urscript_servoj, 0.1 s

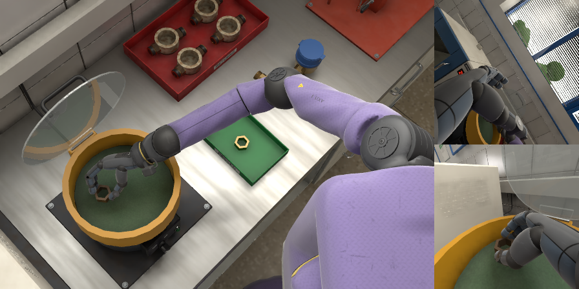R joints 41 49 -64 73 45 -8 75, 586 -310 187, 33 64 -69, 92 -38 10, 30, tips 17 18 105, 26 64 106, 7 64 106. L joints 16 27 -24 128 59 -32 84, 413 51 495, -3 -98 17, -100 4 8, 83, tips 17 11 104, 26 -92 107, 7 -92 107. Torso joints 607. Camera 394 113 1408, -6 -41 -91, -100 1 6
servoj([0.7100, 0.8470, -1.1221, 1.2707, 0.7865, -0.1433, 1.3097]) # right
rq_move(163) # right
set_thumb([0.017, 0.018, 0.105]) # right
set_index([0.026, 0.064, 0.106]) # right
set_middle([0.007, 0.064, 0.106]) # right
servoj([0.2878, 0.4704, -0.4235, 2.2312, 1.0231, -0.5553, 1.4610]) # left
rq_move(0) # left
set_thumb([0.017, 0.011, 0.104]) # left
set_index([0.026, -0.092, 0.107]) # left
set_middle([0.007, -0.092, 0.107]) # left
set_torso([0.607])

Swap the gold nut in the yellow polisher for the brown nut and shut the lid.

servoj([0.8237, 0.8309, -1.3150, 1.1951, 0.9006, -0.0512, 1.2797]) # right
rq_move(210) # right
set_thumb([0.016, 0.049, 0.094]) # right
set_index([0.026, 0.042, 0.097]) # right
set_middle([0.008, 0.051, 0.102]) # right
servoj([0.2873, 0.4710, -0.4234, 2.2326, 1.0233, -0.5554, 1.4609]) # left
